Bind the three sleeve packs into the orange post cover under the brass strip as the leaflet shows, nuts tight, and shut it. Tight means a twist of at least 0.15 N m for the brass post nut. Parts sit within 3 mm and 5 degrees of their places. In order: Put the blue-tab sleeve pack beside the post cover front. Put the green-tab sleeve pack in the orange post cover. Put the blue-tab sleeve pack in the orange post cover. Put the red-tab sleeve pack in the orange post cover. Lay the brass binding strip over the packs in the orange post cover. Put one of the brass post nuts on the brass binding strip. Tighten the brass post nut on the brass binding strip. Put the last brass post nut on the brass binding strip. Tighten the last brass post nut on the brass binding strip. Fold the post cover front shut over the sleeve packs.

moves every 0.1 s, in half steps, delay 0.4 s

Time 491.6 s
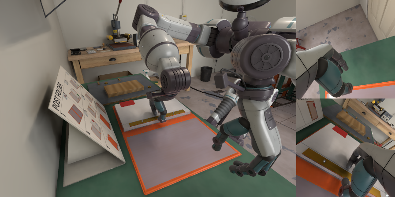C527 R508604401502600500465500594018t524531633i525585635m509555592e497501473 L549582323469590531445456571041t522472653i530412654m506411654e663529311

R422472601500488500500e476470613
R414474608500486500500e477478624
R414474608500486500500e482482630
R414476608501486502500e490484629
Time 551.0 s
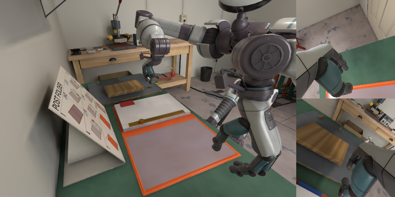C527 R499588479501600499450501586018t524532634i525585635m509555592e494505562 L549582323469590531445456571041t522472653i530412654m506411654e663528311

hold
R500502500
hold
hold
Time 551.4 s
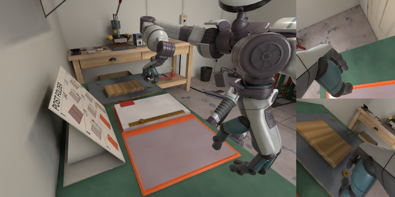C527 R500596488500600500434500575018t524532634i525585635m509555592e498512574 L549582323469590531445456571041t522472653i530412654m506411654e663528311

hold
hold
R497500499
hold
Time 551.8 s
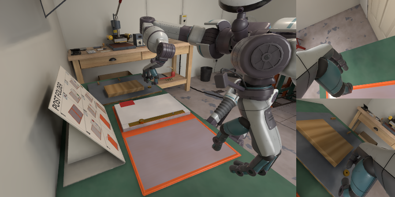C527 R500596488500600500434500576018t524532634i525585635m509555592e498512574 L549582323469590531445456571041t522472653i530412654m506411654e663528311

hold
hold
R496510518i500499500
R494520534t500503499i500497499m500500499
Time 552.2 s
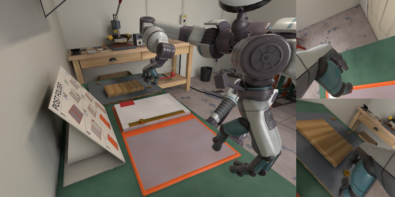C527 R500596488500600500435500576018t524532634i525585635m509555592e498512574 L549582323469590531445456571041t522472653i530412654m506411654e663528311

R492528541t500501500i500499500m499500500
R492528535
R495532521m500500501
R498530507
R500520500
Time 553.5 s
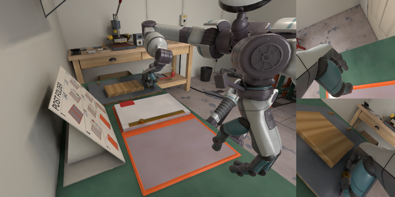C527 R498605496500600500434500576016t524533634i525584635m509555593e501519582 L549582323469590531445456571041t522472653i530412654m506411654e663528311

R500500500
hold
hold
hold
hold
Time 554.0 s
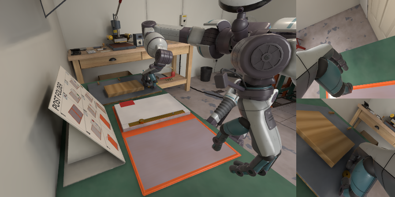C527 R498606496500600500435500576016t524533633i526583634m509555593e501520582 L549582323469590531445456571041t522472653i530412654m506411654e663528311

hold
R499502498t500502500i500499501
R499504498t500505500i500495501
hold
Ri500495500
Ri500495500
Rt500501500i500495500
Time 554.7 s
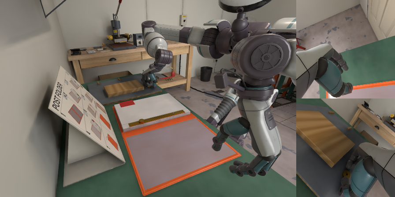C527 R498606496500600500435500576015t524534634i526583635m509555593e501520582 L549582323469590531445456571041t522472653i530412654m506411654e663528311

Rt500499499i500499500
Rt501503497i501496498m500500497
R500498500t501507496i501493496m500499496
R500492500t501508497i501492497
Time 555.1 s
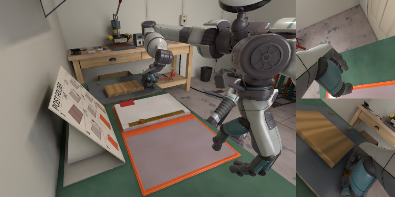C527 R498606496500600500435500576008t524537634i526577635m509555593e501520582 L549582323469590531445456571041t522472653i530412654m506411654e663528311

R500478500t501510497i502491496m500500496
R500468500m500500496
R500460500i502490496m500500496
R502458499m500500496
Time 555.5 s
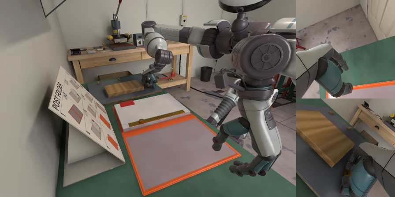C527 R498606496500600500434500576007t524538632i526576634m509554590e501520582 L549582323469590531445456571041t522472653i530412654m506411654e663528311

R500472500m500500496
R500490500
Rm500500497
hold
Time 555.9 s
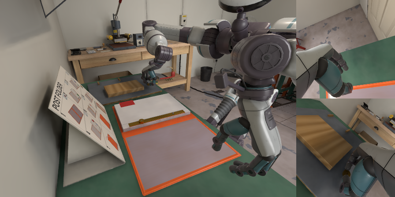C527 R498599496500600500435500576007t525538633i527576635m509554585e503518584 L549582323469590531445456571041t522472653i530412654m506411654e663528311

R500498496500498500500m500501498
R507486478500488500500e493484486
R516474456500476500500e485470465
R524472421500464500500e471454432
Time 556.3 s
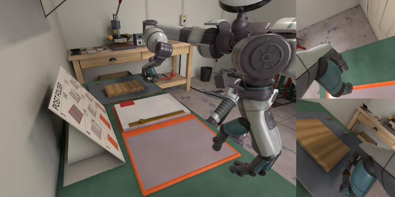C527 R498596496500600500434500576007t525538633i527576635m509554581e503518584 L549582323469590531445456571041t522472653i530412654m506411654e663528311

R530478391500454500500
R536482374500446500500
R541484374500444500500e465458387
R544490377498442501500e473462393
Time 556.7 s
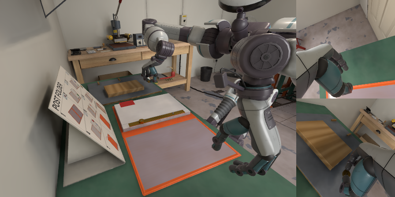C527 R500593490500600500426500567007t525538633i527576635m509555579e499512577 L549582323469590531445456571041t522472653i530412654m506411654e663528311

R546494376497442499500e479470397
R543504375497444499500e480482401
R541510374497444499500e484492404
R541518376497444499500e485504407
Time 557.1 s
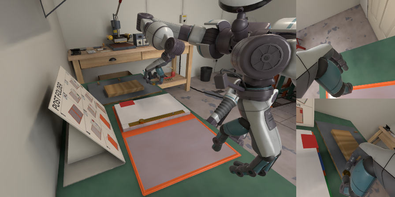C527 R507589464500600501406499535007t525538633i527576635m509555579e491503552 L549582322469590531445456571041t522472653i530412654m506411654e663528311

R540522378497444499500e489508412
R537520386496448500500e494510421
R532520401496454500500e496510437
R520526433495470498500
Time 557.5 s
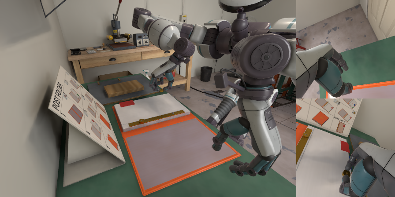C527 R517591438500600502400500494007t525538633i527576635m509555579e488500529 L549582323469590531445456571041t522472653i530412654m506411654e663528311

R511532466497484497500
R502524489497494499500
hold
hold
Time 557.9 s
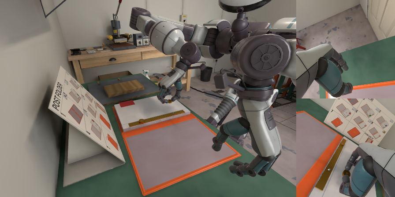C527 R524595415499600502408500460007t525538633i527576635m509555579e487502514 L549582322469590531445456571041t522472653i530412654m506411654e663528311

hold
R503502486
R505506475
R505510473
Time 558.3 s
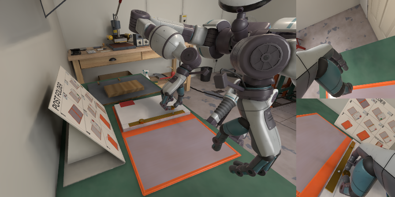C527 R525599413500600501410500456007t525538633i527576636m509555579e486504513 L549582323469590531445456571041t522472653i530412654m506411654e663528311

R499510481
R499506492t501509497i501489494m500501499
R500502500498500501500
hold
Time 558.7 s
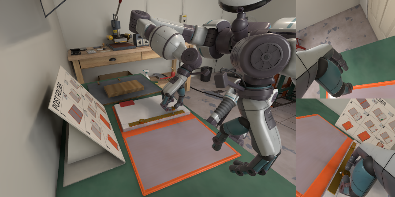C527 R526600409500600501410500456007t525538633i527576636m509555579e486505508 L549582323469590531445456571041t522472653i530412654m506411654e663528311

hold
hold
hold
hold
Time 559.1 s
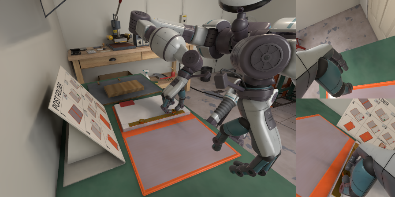C527 R525601408500600500410500456008t525538633i526576635m509556579e486506507 L549582323469590531445456571041t522472653i530412654m506411654e663528311

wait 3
R500502500
R498504501
R498504501
R498502501
R497502499
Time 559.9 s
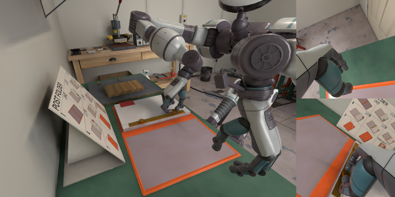C527 R525601408500600500410500456008t525538633i526576635m509556579e486506507 L549582323469590531445456571041t522472653i530412654m506411654e663528311

R497504499
R497504499
R500498500
hold
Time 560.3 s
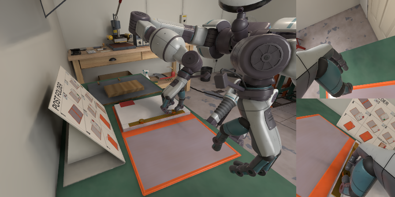C527 R525602408500600500410500456008t525538633i526576635m509556579e486506508 L549582323469590531445456571041t522472653i530412654m506411654e663528311

hold
hold
hold
hold
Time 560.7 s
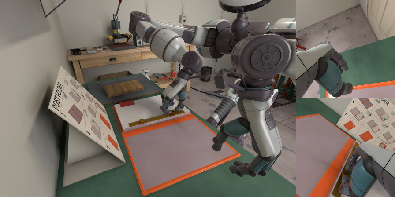C527 R525602408500600500410500456008t525537634i527575635m509556579e486506508 L549582323469590531445456571041t522472653i530412654m506411654e663528311

R500500500
R500504500
R500506500
hold
R500500500
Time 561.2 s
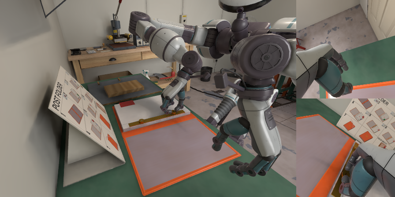C527 R525602408500600500410500456008t525537634i527575635m509556579e486506508 L549582323469590531445456571041t522472653i530412654m506411654e663528311

hold
hold
hold
hold
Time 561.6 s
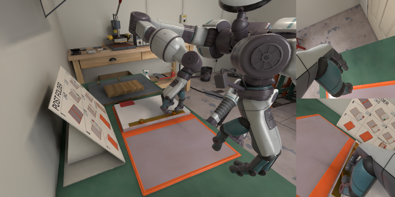C527 R525602408500600500410500456008t525537634i527575635m509556579e486507508 L549582323469590531445456571041t522472653i530412654m506411654e663528311

hold
R500500500500516500500
R503500501500536500500
R503500501502568499500e511508421
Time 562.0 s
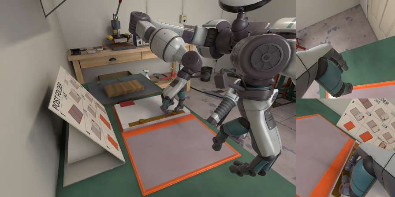C527 R525602408500600500410500456008t525537634i527575635m509556579e486507508 L549582323469590531445456571041t522472653i530412654m506411654e663528311

R504502500501598497500e521504394
R504502499502614499500e537474380
R506502498504616500500e537474392
R506502498504616500500
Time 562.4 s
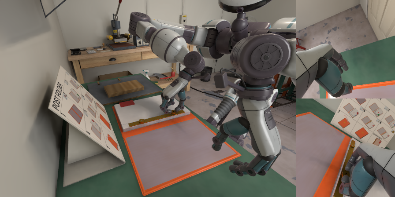C527 R525602408500600499402500481008t525537634i527575635m509556579e487508500 L549582323469590531445456571041t522472653i530412654m506411654e663528311

R503502497502616499500e511534445
R501502497502618499500e506532464
R502502495504618499500
R500504496503616497500e492534501
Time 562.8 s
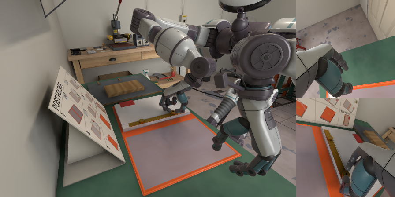C527 R526602408500600499420501560008t524538634i527575635m509556579e492506480 L549582323469590531445456571041t522472653i530412654m506411654e663529311

R500504496501616497500
R498502494501616497500e483524534
R498502494501618497500
R496504495499618498500e475516571
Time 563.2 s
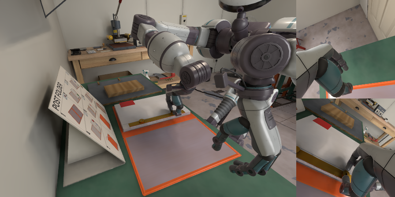C527 R527602408500600500491500600008t524538634i527576635m509556579e492513476 L549582323469590531445456571041t522472653i530412654m506411654e663528311

R494502496499616498500
R492502496499616496500e476506596
R493502498497618497500
R491502499497618497500
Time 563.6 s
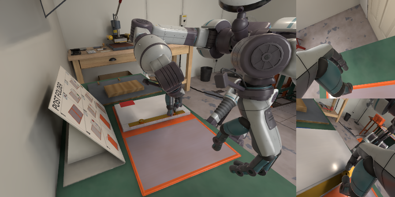C527 R527602407499600500568501573008t525538633i527576635m509556579e488516486 L549582323469590531445456571041t522472653i530412654m506411654e663528311

R491502499497616497500e494476615
R492502501497612497500
R492500501497606497500
R494500502497572497500
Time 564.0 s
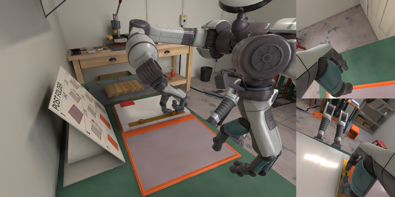C527 R526602406499600501600501498008t525538633i526576635m509556579e484516507 L549582323469590531445456571041t522472653i530412654m506411654e663529311

R496500501495532498500
hold
hold
R500500500500500500500
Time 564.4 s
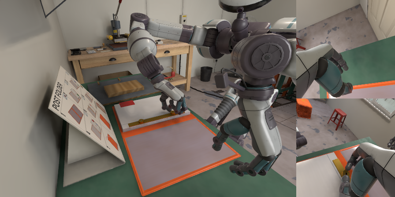C527 R526602406500600501575501434008t525538633i526576635m509556579e486506523 L549582323469590531445456571041t522472653i530412654m506411654e663528311

hold
hold
hold
Rt500509496i502490495
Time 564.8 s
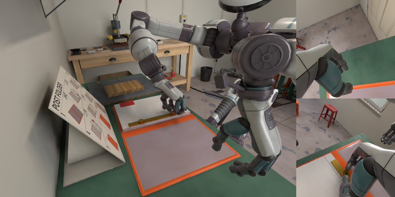C527 R526602406500600500572500431008t525538633i526576635m509556579e486505524 L549582323469590531445456571041t522472653i530412654m506411654e663528311

R498500501500498500500t500504498i501495498
R498500501500494500500t500499500i499500500
R498500501500488500500i500501500
R498500501500478500500
R500498500500442500500t500498500i500501500
R502496499501406502500t500497500i500502500
R504494499502386499500t500495500i499504499
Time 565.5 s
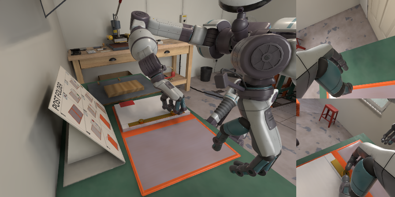C527 R525602406500600500574500433008t525538633i526576635m509556579e486507524 L549582323469590531445456571041t522472653i530412654m506411654e663528311

R504494499503382501500t500497500e506524383
R506496498503382501500i500504500m500499506
R506498500503382503500m500498509e521498384
R505498502503382503500m500498509
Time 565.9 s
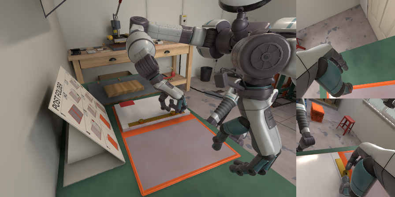C527 R526601407499600499597500476012t525536633i526579635m509556579e484516512 L549582323469590531445457571041t522472653i530412654m506411654e663528311

R503500501503382503500m500500507e527484407
R501500502503382503500m500500505
R501500502502382506500m500500504
R501500504500382506500m500500502e522474456
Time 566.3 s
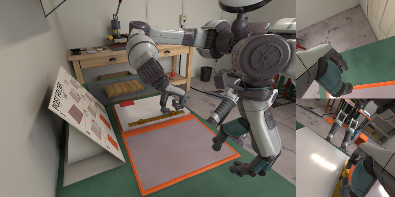C527 R526600407501600498582500558015t525533633i526583635m509554586e487518490 L549582323469590531445456571041t522472653i530412654m506411654e663528311

R501498504500382504500
R499498503500382504500e511466490 Le500502500
R499500503500382504500
R499502503500382504500e499462526
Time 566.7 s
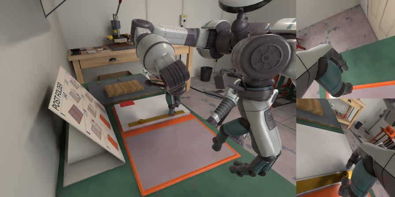C527 R526600407501600499510501599015t525533633i526583635m509554592e491514478 L549582322469590531445456571041t522472653i530412654m506411654e663529311

R499504503499382503500
R498504501497382503500e489464564
R496504501497382503500
R498502501496382501500e480478608
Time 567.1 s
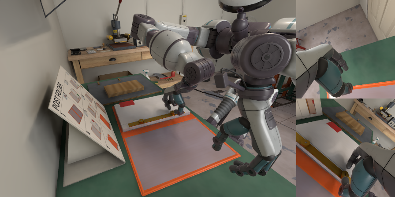C527 R526600408501600500432501573015t525533633i526583635m509554592e492508480 L549582322469590531445456571041t522472653i530412654m506411654e663529311

R498502501496388501500
R498500501496428501500
R498500501496472500500
R501500497
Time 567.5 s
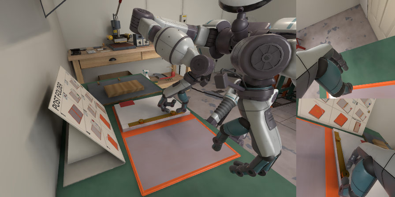C527 R525602408500600502400500497015t525533633i526583635m509554592e489502495 L549582323469590531445456571041t522472653i530412654m506411654e663529311

hold
hold
hold
R497500499t500504500i500497500
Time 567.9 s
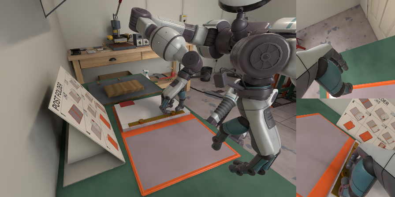C527 R525602408499600500410500456015t525533633i526583635m509554592e488502506 L549582323469590531445456571041t522472653i530412654m506411654e663529311

R497502497500502500500t499505500i500495500
R497502497500504500500i500495500
R499500498500504500500t499500500i500495500
R500500500500506500500t500497500i500495500e502492493
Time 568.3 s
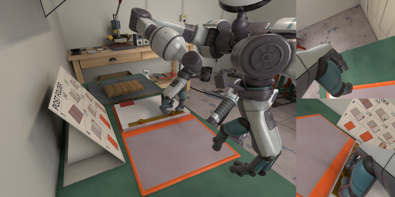C527 R525602408500600500410500456015t525533633i526583635m509554592e487502506 L549582323469590531445456571041t522472653i530412654m506411654e663529311

R500502500500510500500i501495500
R500500500500518500500t501500500i500499500
R503502501502530499500t501504499i501498499m500500499
R503502501502562499500m500500497e510510430
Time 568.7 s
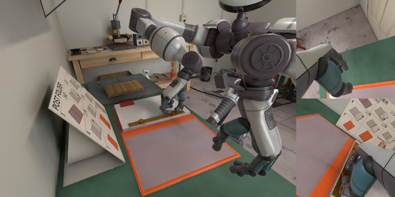C527 R525602407500600500409500458009t524536633i526577635m509554592e488502505 L549582323469590531445456571041t522472653i530412654m506411654e663529311

R503502501502594499500t500504499i500497499e516516405
R504502499502612499500m500500497e523516395
R506504498502614499500t500504499i500496499m500500498e524512408
R504502499504614500500t501504499i501495498m500500497
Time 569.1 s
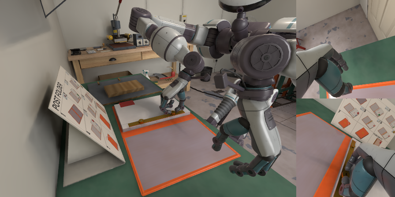C527 R525602408500600500403500476008t524536633i527575635m509554592e489503497 L549582323469590531445456571041t522472653i530412654m506411654e663529311

R504502499504614500500t501504499i501494498e511530445
R503504497504616499500t501506498i501493497m500500498
R503504497502614499500e498534482
R501504497502614499500t501506498i501491496m500500498 Le500498500
